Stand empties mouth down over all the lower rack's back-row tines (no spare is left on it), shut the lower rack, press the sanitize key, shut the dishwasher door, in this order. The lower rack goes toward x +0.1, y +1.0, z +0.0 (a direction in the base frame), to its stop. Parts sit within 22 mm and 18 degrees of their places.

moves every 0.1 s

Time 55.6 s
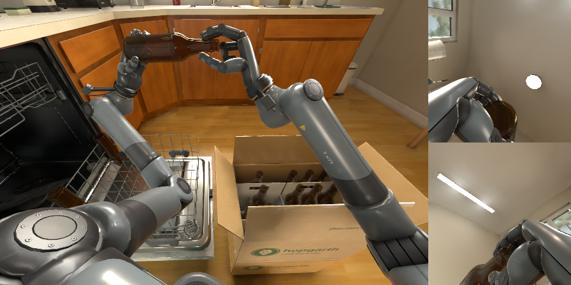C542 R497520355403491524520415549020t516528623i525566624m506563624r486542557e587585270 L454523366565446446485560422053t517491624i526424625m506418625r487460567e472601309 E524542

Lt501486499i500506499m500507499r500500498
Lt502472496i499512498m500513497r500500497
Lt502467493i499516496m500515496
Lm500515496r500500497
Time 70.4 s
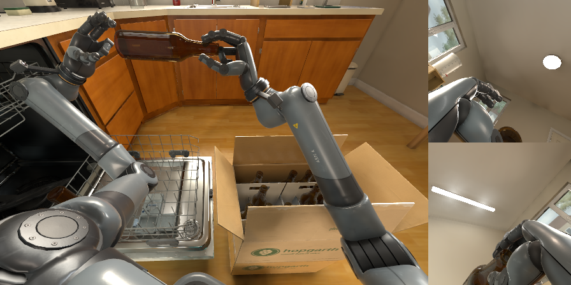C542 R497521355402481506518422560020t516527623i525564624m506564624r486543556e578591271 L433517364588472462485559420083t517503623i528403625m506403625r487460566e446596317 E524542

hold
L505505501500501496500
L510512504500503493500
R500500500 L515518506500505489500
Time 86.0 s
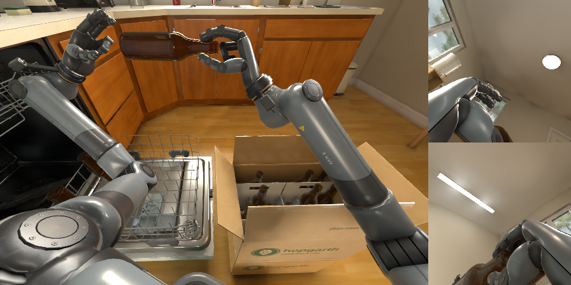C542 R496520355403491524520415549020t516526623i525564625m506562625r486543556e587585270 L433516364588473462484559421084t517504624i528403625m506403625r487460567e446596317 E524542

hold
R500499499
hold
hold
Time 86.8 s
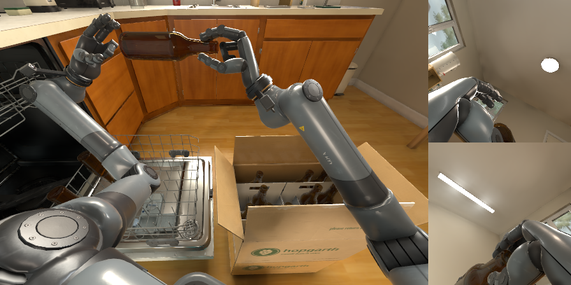C542 R496520355403491524520415549020t516526623i525564625m506562625r486543556e587585270 L435519366585467459484559421084t517504624i528403625m506403625r487460567e449597316 E524542

L518523516498510486500
L522520512497510487500e532505494
L524512505498508490500t500498500i500502500m500502500
L525498494499504494500t500492500i499508500m500508500
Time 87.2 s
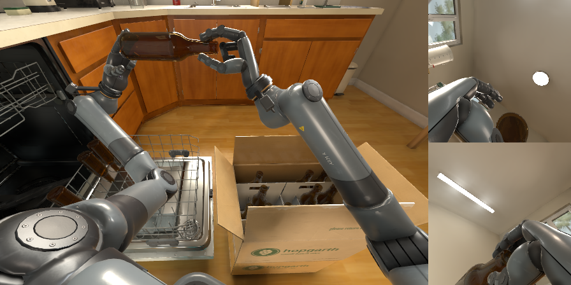C542 R496520355403491524520415549020t516526623i525564625m506562625r486543556e587585270 L443527371571451450484559421083t517503624i528404625m506403625r487460567e462600313 E524542

L525487486t500496500i500501500m500501500
L520485484t500491501i500503501m500504500r500500499
Rt505531489i498479491 L515489488t500499500i500501500m500502500r500501500
R500499500 L508495494t500497500m500505500
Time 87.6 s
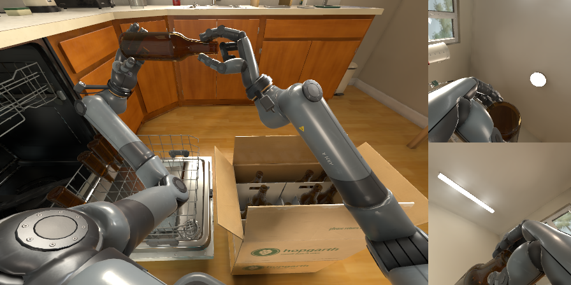C542 R496520355403491524520415549020t516526623i525564625m506562625r486543556e587586270 L452522365570449449485559421070t517495624i528408625m506408625r487460566e469602310 E524542

Lm500505500
Li500503500m500504500
Lt500498500m500505500r500499500
Lt500498500i500503500m500505500
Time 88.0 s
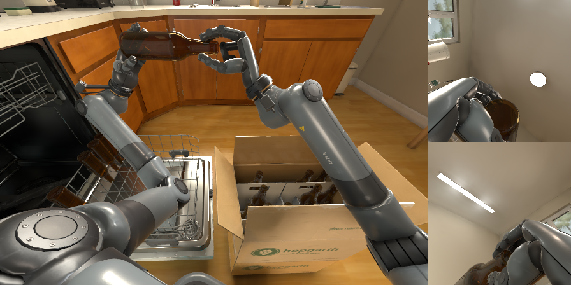C542 R497520355403491524520415549020t516526623i525564625m506562625r486543556e587585270 L453522365570449449485559421065t517494624i527411625m506414625r487460567e470602309 E524542

Lt500498500i500503500m500505500
Lt500498500i500503500m500505500
Lt500497500i500503500m500505500
Li500503500m500505500
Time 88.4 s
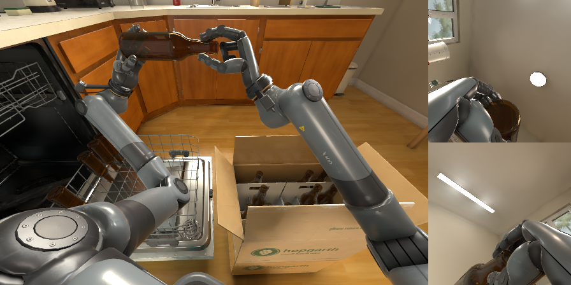C542 R497520355403491524520415549020t516526623i525564625m506562625r486543556e587585270 L453522365570450449485559421058t517492624i527415625m506420625r487459567e470602309 E524542

Lt500497500i500504500m500501500
Lt500502500
Li500504500
Li500505500
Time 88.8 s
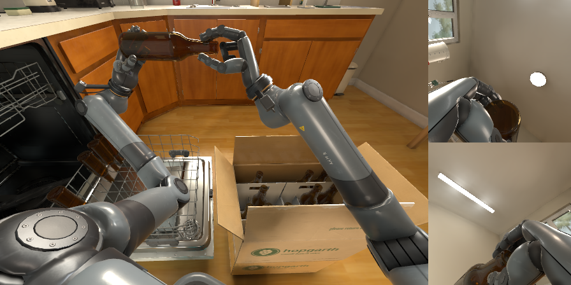C542 R497520355403491524520415549020t516526623i525564625m506562625r486543556e587585270 L453522365570450449485559421056t517493624i527419625m506420625r487459567e470602309 E524542

hold
Lt500501500i500505500
Li499506500
Lt500493500i500504499m500504499
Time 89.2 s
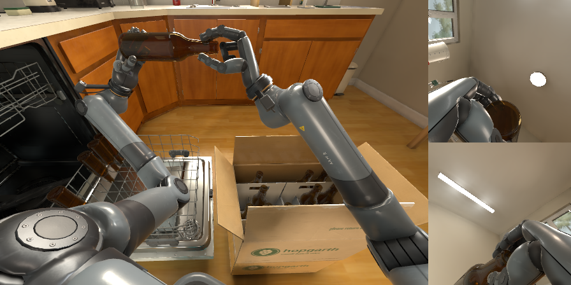C542 R497520355403491524520415549020t516526623i525564625m506562625r486543556e587585270 L453522365570450449485559421055t517494624i526424625m506420625r487459567e470602309 E524542

Lt501480498i499509498m500510497r500500497
Lt502467495i499514497m500515496
Lt502467494i499516496m500515496r500500497
Lt502466493i498519496m500518495r500500497
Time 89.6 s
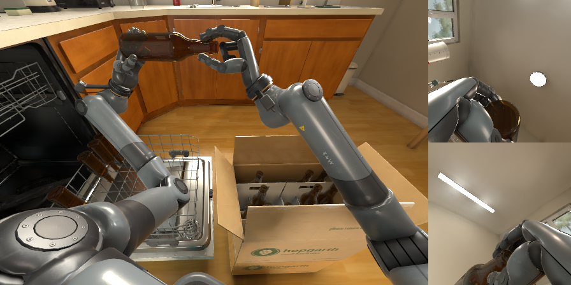C542 R496520355403491524520415549020t516526623i525564625m506562625r486543556e587585270 L453522365570450449485559421050t517490624i526424625m506423624r487459564e470602309 E524542

Lr500500497
Lr500500497
Lr500500497
Rt503524493i499484494m500490496
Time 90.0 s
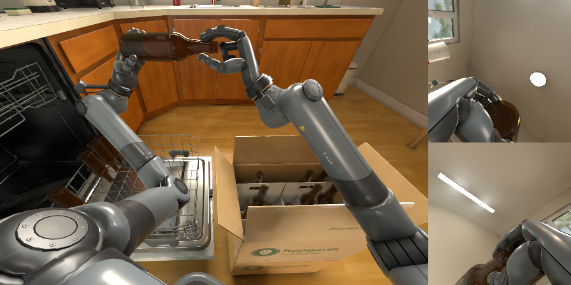C542 R496520355403491524520415549020t516526623i525564625m506562625r486543556e587585270 L453522365570450449485559421049t517490624i526425625m506423624r487459560e470602309 E524542

Rt501508498i500494498m500497499 Lt503466493r500499497
Rt500499500i500501500m500501500
Rt500499500i500501500m500501500
Rt500499500i500502500m500502500 Lr500499499
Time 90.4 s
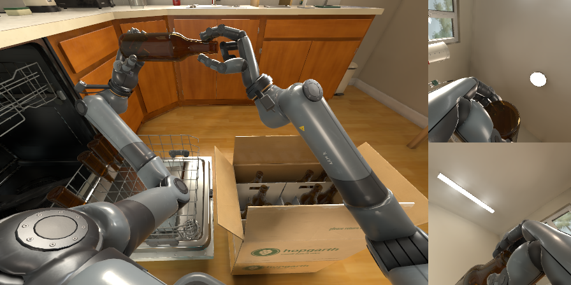C542 R497520355403491524520415549024t516523624i525565625m506563625r486543556e587586270 L453522365570450449485559421049t516491624i526426625m506423624r487458557e470602309 E524542

Rt500499500i500502500m500502500
Rt501496500i501507500m500507500r500499502
Rt501491500i501510500m500511500r500499505
R501500500t501491500r500499505
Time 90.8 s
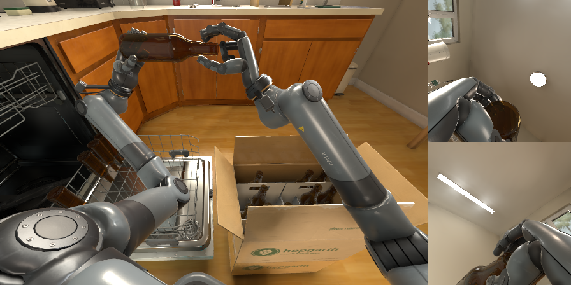C542 R496520355403491524520415548036t516519624i526572625m506570625r487542558e586586270 L453522365570450449485559421049t516491624i526426625m506424624r486458557e470602309 E524542

Rt501495500r500499505
Rt500501500r500499505
Rt500504500i500500499r500499505
hold
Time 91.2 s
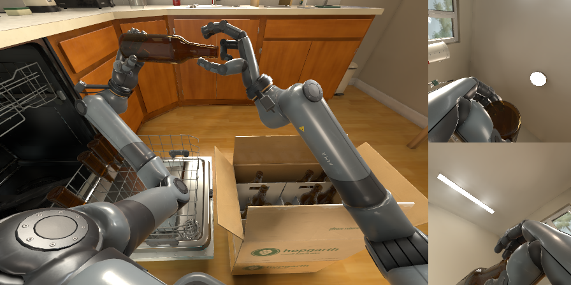C542 R497520355403491524520415548043t517516624i526576625m506575625r487541565e586586270 L453522365570450449485559421049t516491624i526426625m506424624r486458557e469602309 E524542

hold
R501500499
R507500498 L498499500
R515499496500500499500 L496499501
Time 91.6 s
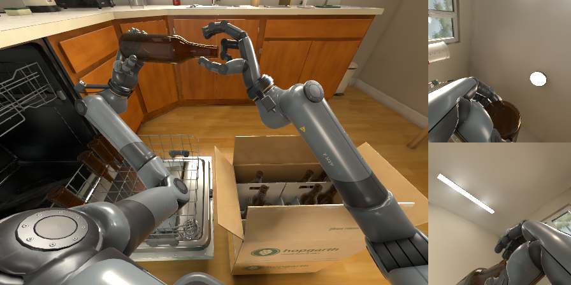C542 R498520354403491524520415548041t517518624i526576624m506575625r487541566e587586270 L453522365570450449485559421049t516491624i526426625m506424624r486458557e469602310 E524542

R524501493500499497500 L494499501
R530504491500498495500 L492500501500500500500
R527510489501497488500 L489504500499497502500
R519516488501495482500 L484510500497493504500
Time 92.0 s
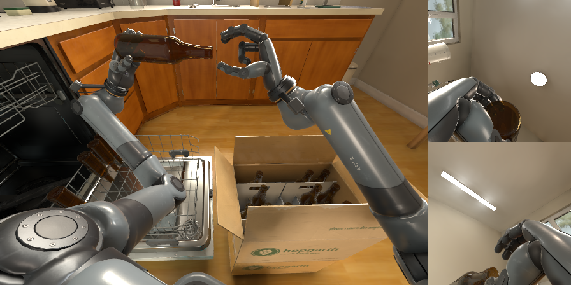C542 R509523351402500522511413549041t517518624i526576624m506575625r487541566e597584264 L449522366571451450485558420049t516491624i526426625m506424624r486458557e466602310 E524542

R514521487501493478500 L475518500494488507500e484509494
R513524487501492477500e524474490 L468524500492483510500
R514525487502492476500 L464528500491481511500
R515526487503491476500 L463529499490481511500
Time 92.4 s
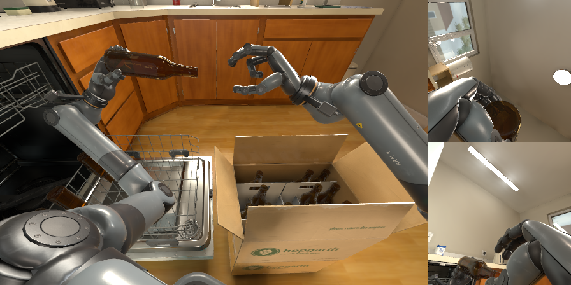C542 R515534345406532512477414546041t517518624i526576624m506576625r487541566e608573259 L437533367587457474497548412049t516491624i526426625m506424624r486458557e457607307 E524542

R515528487503490477500 L464529499490481511500
R517530486503489478500 L465529500490480511500t504465493m500516496
R519531485503488478500 L467529500489480510500
R520532485503488478500e506485498 L468528500489481509500e487509484
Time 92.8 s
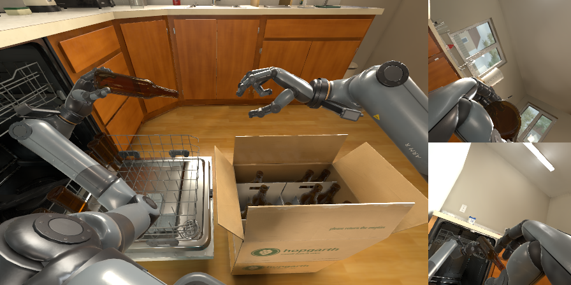C542 R523548338420561501444426536041t517518624i526576624m506576625r487541566e611569257 L422546368595471507517534407049t516491624i526426625m506424624r486458557e447613299 E524542

R521533485504487478500e505485499 L468529500488481510500e488508485
R522534485504486479500e503488500 L468529500488481510500
R524535484504486479500 L470529500488481509500
R526537483504485479500 L470529500487481509500
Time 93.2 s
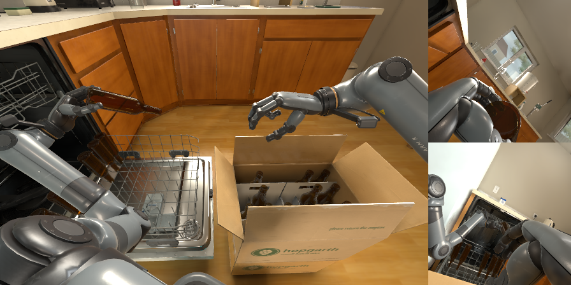C542 R533564331444583492418446518041t517518624i526576624m506576625r487541566e613564256 L408560369592489538539521410049t517491624i526426625m506424624r486458557e442616292 E524542

R527537483504485480500 L470529499487482509500
R529537483504484480500 L470529500486482509500
R530537482504484481500 L471529500485482508500
R531536482503483481500e504494496 L472529500485482508500
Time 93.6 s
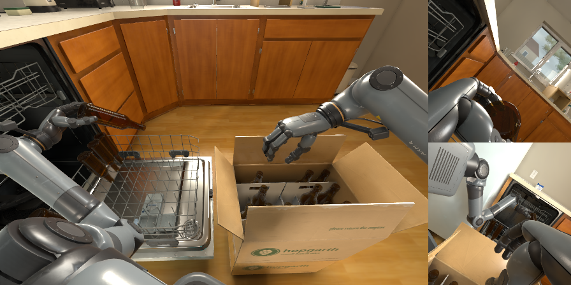C542 R546580324472595488404471495041t517518624i526576624m506576625r487541566e614563255 L394574370579511561560510421049t517491624i526426625m506423624r486458557e439619285 E524542

R532537481503483482500e505494494 L471529499485482508500
R530536482503485483500 L472529500484483508500
R524539486502488487500 L472528500484483507500
R515542491502492491500 L472528500483483507500
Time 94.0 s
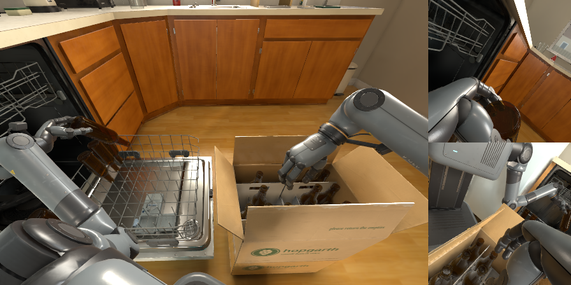C542 R560597317498599489404495473041t517518624i526576624m506576625r487541566e616562252 L381588370558535573578501437049t517491624i526426625m506423624r486458557e437620281 E524542

R507545496501496495500 L472528500483483507500
R502544498 L472527500483483507500
R500535499 L472527500482483507500
R500523500 L472528500481484506500t505466493
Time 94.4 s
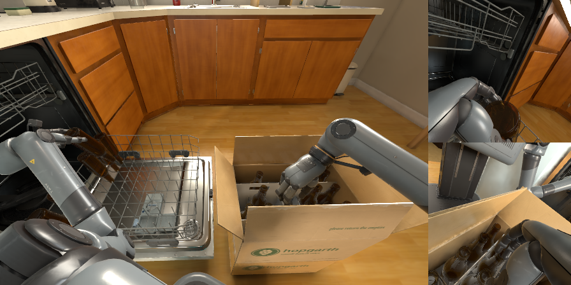C542 R562615315503599489405499470041t517518624i526576624m506576625r487541566e616569250 L367601369535560572591496459049t517491624i526426625m506423624r486458557e435620280 E524542

R500510500 L472526499482485506500
L474524499483486506500
L480518500487489504500
L487511500491493502500
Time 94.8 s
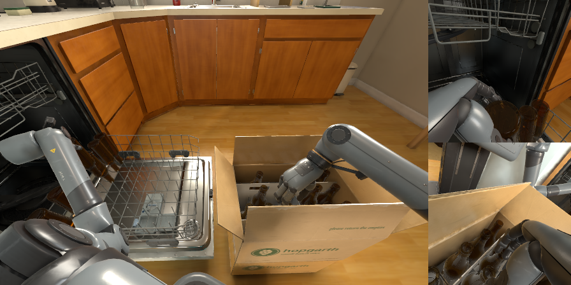C542 R562617315503599490405500470041t517518624i526576624m506576625r487541566e615571250 L356611368517578561598496479049t518491624i526425625m506424624r486458557e431618282 E524542

L494505500495496501500
hold
R500500500
hold
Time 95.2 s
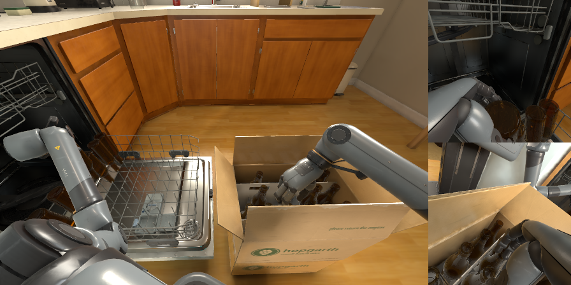C542 R562617315503599490405500470041t517518624i526576624m506576625r487541566e615571250 L354613368514581558598496482049t518491624i526425625m506424624r486458557e431618283 E524542

hold
hold
R500511499e500501500 L500503500
R500522498 L500508501499500501500
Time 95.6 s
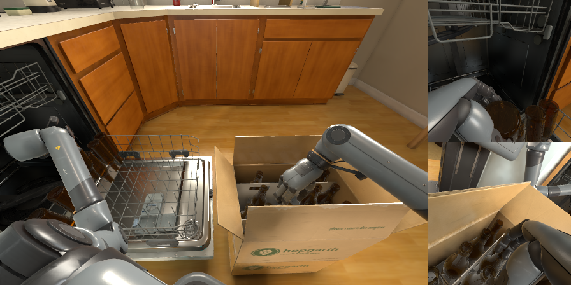C542 R562619315503599490405500470041t517518624i526576624m506576625r487541566e615571250 L355613369514581558598496482049t518491624i526425625m506424624r486458557e431618283 E524542

R500529498 L500512501498500501500
R499529499t500503500i500498501m500496500 L500514501498500501500t502466493
R500525499501500500500t500505500i500496501m500494500 L500517500
R500518500i500495500m500494500 L499520500500500499500
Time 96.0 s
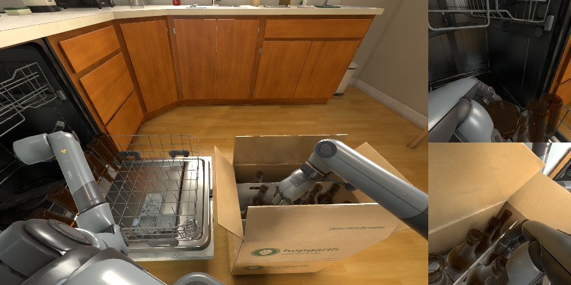C542 R562631315503599490405500470037t517520624i526574625m506572625r487541566e614575249 L354620369513582556598497482049t517491624i526425625m506424624r486458557e432619282 E524542

R500510500t500504500i499493500m500494500 L498524500500500498500
Rt500504500i499493500m500494500 L497526500500500498500
Rt500504500m500494500 L496529499500500497500
Rt500499500i499493500m500494500 L496530499501500497500
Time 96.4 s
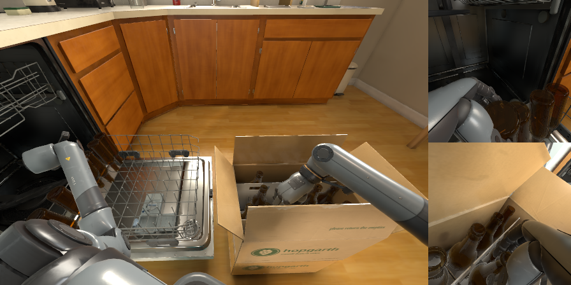C542 R562633315503599490405500470026t517524624i525566625m506565625r487541566e614576249 L353631369516582555598493482049t517491624i526425625m506424624r486458557e433620280 E524542

R500500500i499493499m500500499 L496528499501500497500
Ri499493500 L497523499500500498500
Rt500504499i500498499m500497499 L497516499500500498500
Rt501516497i500494498m500491498r500500499 L498510500
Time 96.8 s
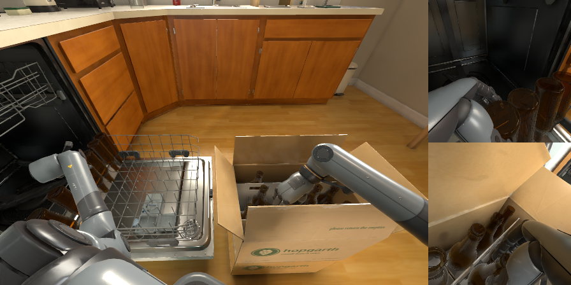C542 R562633315503599490405500470025t517521624i525561625m506564624r487541566e614576249 L352642369519581556598490482049t517490624i526425625m506424625r486458557e433620279 E524542

Rt502527492i499489495m500487495r500500497 L499505500
Rt503531490i499486495m500486494
R501496500i499486495m500486494r500500497
R502490501m500485494r500500497
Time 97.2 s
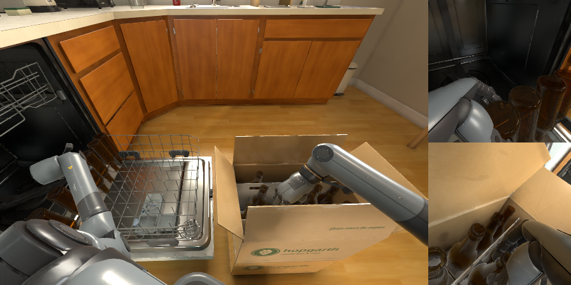C542 R562633315503599490405500470021t517524623i525561625m506562625r487541563e614576249 L352643369519581556598489482049t517490624i526425625m506424625r486458557e433620279 E524542

R502482502t503531490i499485495m500484493
R503477502t504531489i499485494r500500497
R503475503t504533488i499484494m500483492
R503476503r500500497
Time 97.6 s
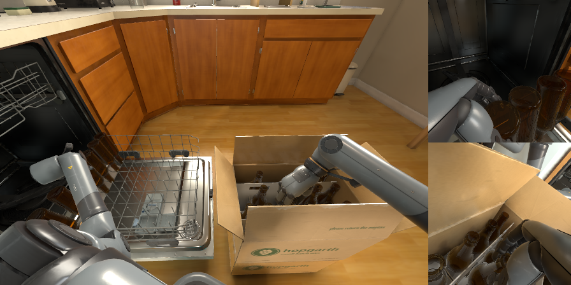C542 R563624316503600490405500470021t516524624i525561625m506562625r487541560e615573249 L352643369519581556598489482049t517490624i526425625m506424625r486458557e433620279 E524542

R502477502e502488504
R501477501e503487502
R501476500r500501498
R501477500
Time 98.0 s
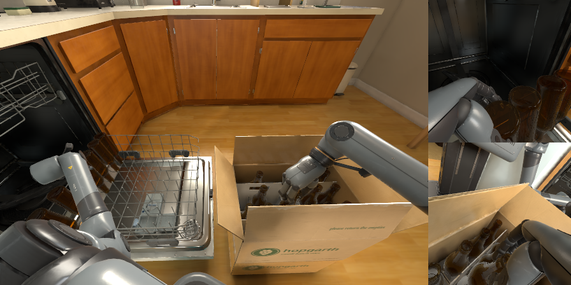C542 R564615316503599490405499470021t516524624i525560625m506562625r487541558e616568250 L352643369519581556598489482049t517490624i526425625m506424625r486458557e433620279 E524542

R500485500
R500494500r500501499
hold
hold
